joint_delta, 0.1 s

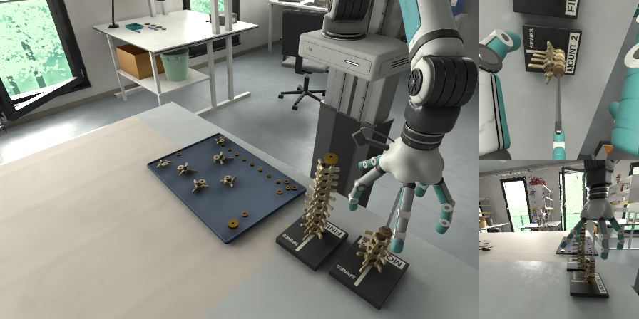R joints -51 54 68 0 58 -90, 487 527 195, 0 0 -100, -78 63 0, 144, tips 0 -78 147, 113 -37 129, 48 65 147, -48 66 147, -113 -37 129. Torso joints 887. Base. Camera 974 721 626, -45 -68 -59, -83 56 -2

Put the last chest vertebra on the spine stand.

R501461499500541499485t500506499i499500501m494492499r506492499l501500500 B500500500
